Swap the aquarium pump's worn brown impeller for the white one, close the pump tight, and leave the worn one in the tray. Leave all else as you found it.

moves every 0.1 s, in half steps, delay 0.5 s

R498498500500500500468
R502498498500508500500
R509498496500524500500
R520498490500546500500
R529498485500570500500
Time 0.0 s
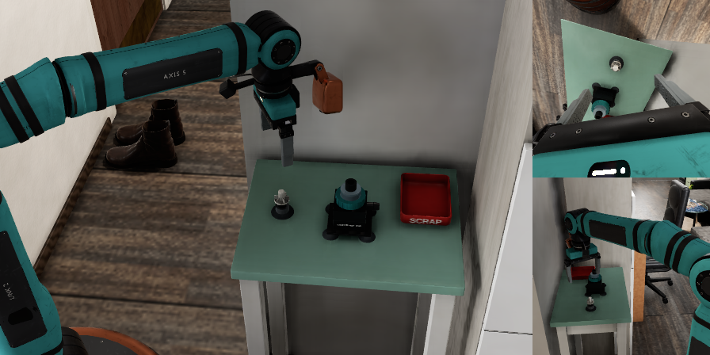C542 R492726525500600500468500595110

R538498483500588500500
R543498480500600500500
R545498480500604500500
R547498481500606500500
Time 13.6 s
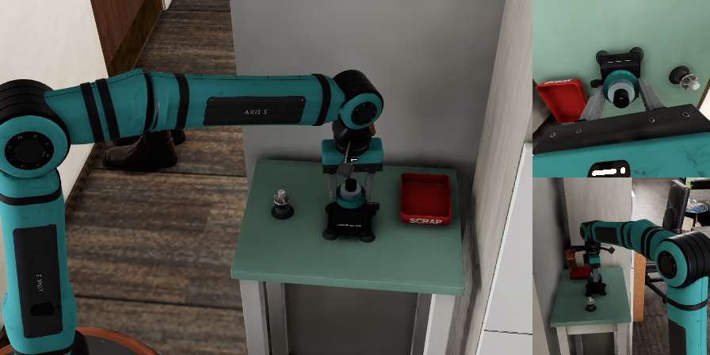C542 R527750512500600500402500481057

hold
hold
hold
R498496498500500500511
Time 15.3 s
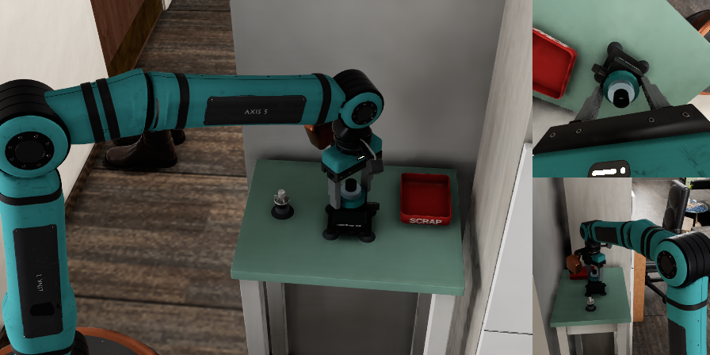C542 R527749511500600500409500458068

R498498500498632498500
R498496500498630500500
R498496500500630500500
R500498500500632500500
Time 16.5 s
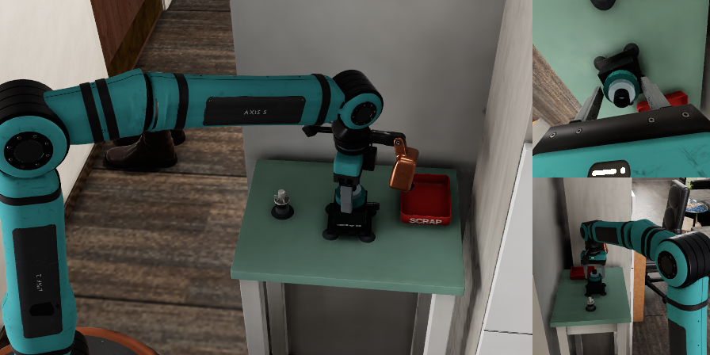C542 R527749511500600500547500588068

hold
R498498500500508500500
R498498500500500500460
R498498500500500500460
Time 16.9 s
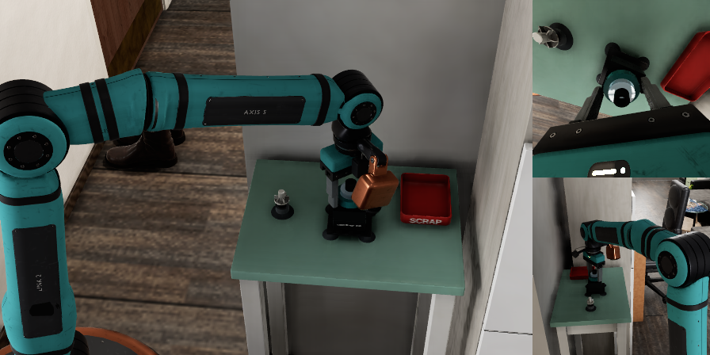C542 R527749511500600500595500533068

R498498500500498500460
R498498500500500500490
R498498500500496500490
R498498500500478500490
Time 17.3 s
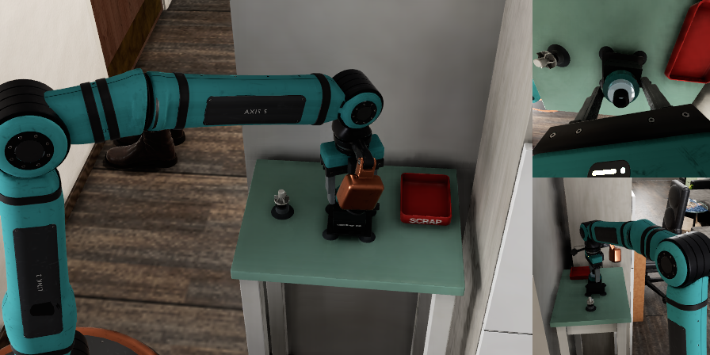C542 R527749511500600500598500520059

R498498500500452500500
R498498500500418500500
R498496500500394500500
R498496500500378500500
R498496500502374500500
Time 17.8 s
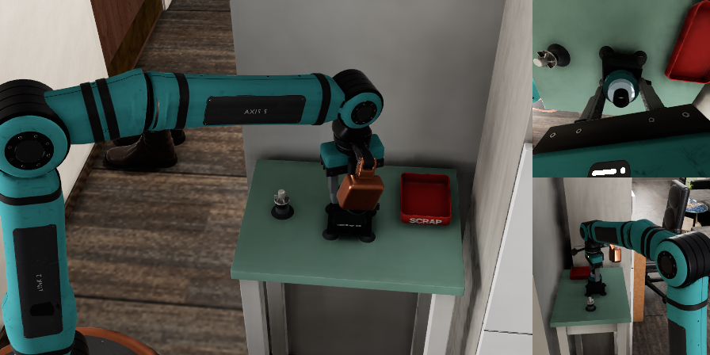C542 R527749511500600500597500524057

R498496500502372500500
R498496500500374500500
R498496500500374500500
R498496500500372500500
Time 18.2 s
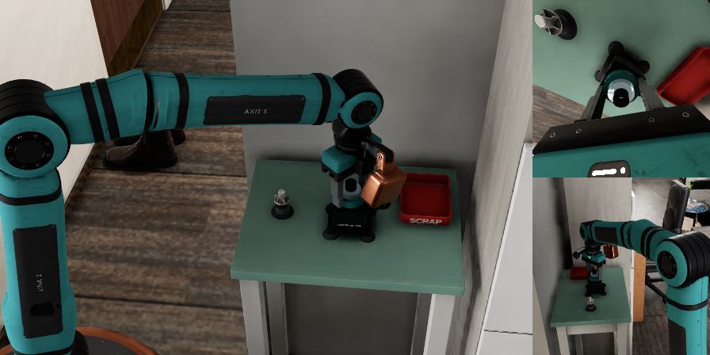C542 R527749511500600500567500575057

R498496500500372502500
R498494500500372502500
R498494498500374502500
R498494498500372500500
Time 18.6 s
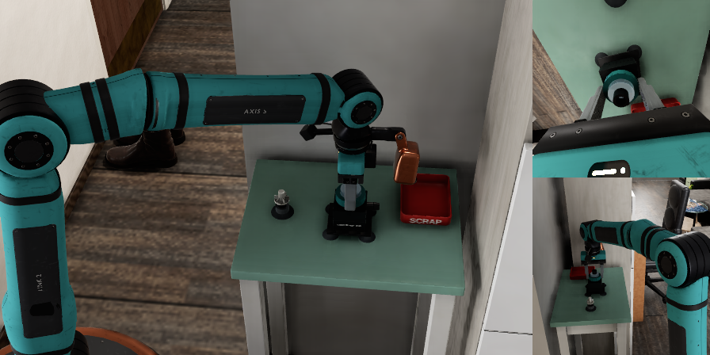C542 R527749512500600500493500600057

R498494498500372500500
R498494498500372500500
R498494498500374502500
R498494498500374502500
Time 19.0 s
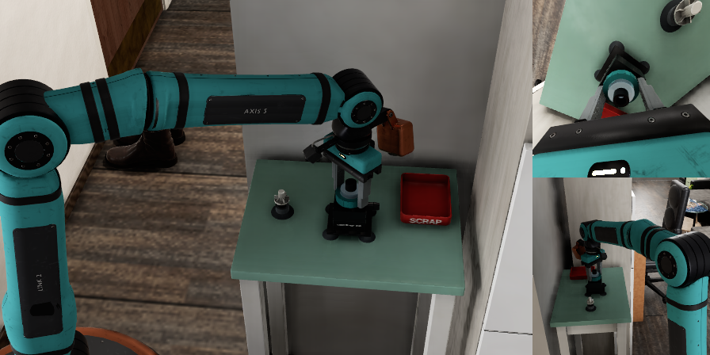C542 R527749512500600500423500564057

R498494498500372502500
R498494498500372502500
R498494498500372502500
R498492498500378502500
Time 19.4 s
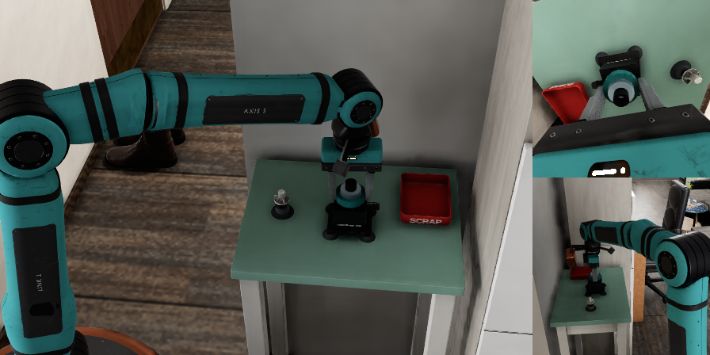C542 R527749512500600500401500489057

R498494500500396500500
R498496500500420500500
R498498500500452500500
hold
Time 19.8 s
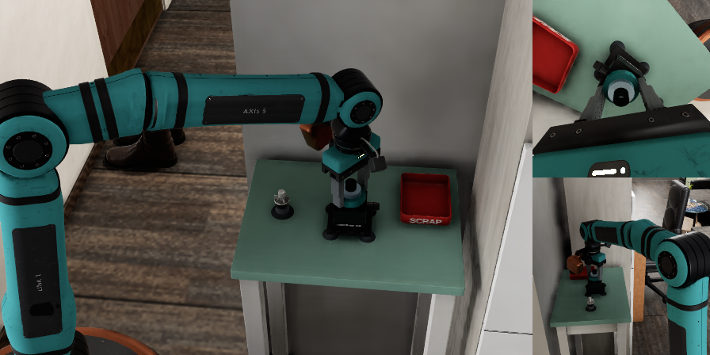C542 R527749511500600500439500421057

hold
hold
R498500500
R498502500500500500512
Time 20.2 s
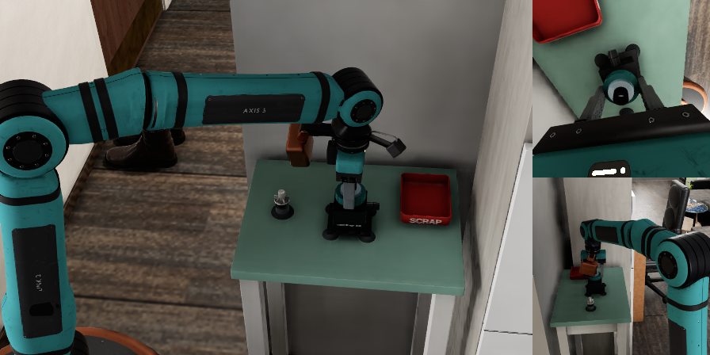C542 R527748511500600500489500401057

R498502500
hold
hold
R498496500
R498486500
